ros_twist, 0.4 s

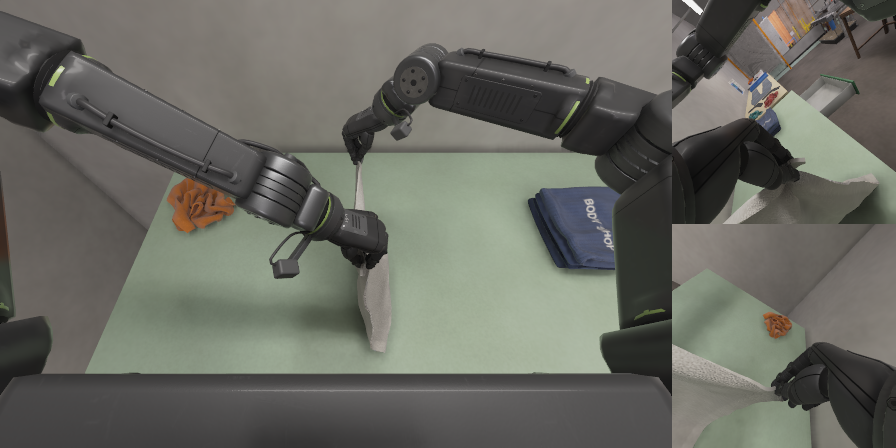R 543 -49 1184, -3 -8 -100, 37 93 -9, 0, tips 13 42 103, 19 45 106, 2 41 105, -10 38 102, -23 40 91. L 306 -49 1184, -1 -13 -99, 0 99 -13, 2, tips 14 -29 106, 18 -44 106, 4 -43 106, -11 -39 103, -23 -40 92. Base. Head 0 57. Camera 125 0 1581, 54 0 -84, 0 -100 0

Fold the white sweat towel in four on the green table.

right_twist: {linear: {x: 0.000, y: 0.119, z: -0.104}, angular: {x: -0.01, y: -0.01, z: -0.05}}
right_gripper: {position: 0.000}
right_thumb: {thumb_x: 0.000, thumb_y: 0.000, thumb_z: 0.000}
right_index: {index_x: 0.000, index_y: 0.000, index_z: 0.000}
right_middle: {middle_x: 0.000, middle_y: 0.000, middle_z: 0.000}
right_ring: {ring_x: 0.000, ring_y: 0.000, ring_z: 0.000}
right_little: {little_x: 0.000, little_y: 0.000, little_z: 0.000}
left_twist: {linear: {x: 0.000, y: 0.119, z: -0.104}, angular: {x: -0.06, y: 0.00, z: 0.00}}
left_gripper: {position: 0.000}
left_thumb: {thumb_x: 0.000, thumb_y: 0.000, thumb_z: 0.000}
left_index: {index_x: 0.000, index_y: 0.000, index_z: 0.000}
left_middle: {middle_x: 0.000, middle_y: 0.000, middle_z: 0.000}
left_ring: {ring_x: 0.000, ring_y: 0.000, ring_z: 0.000}
left_little: {little_x: 0.000, little_y: 0.000, little_z: 0.000}
cmd_vel: {linear: {x: 0.000, y: 0.000}, angular: {z: 0.000}}
head: {pan: 0.00, tilt: 0.00}
